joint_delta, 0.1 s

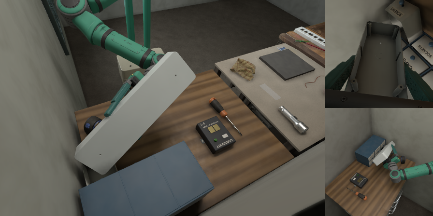R joints 78 78 -113 119 -21 -89 60, 669 -344 164, 74 -67 -3, 48 56 -68, 102. Camera 955 -360 613, -55 25 -80, 35 94 6

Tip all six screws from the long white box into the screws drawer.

R509479479492432495547494
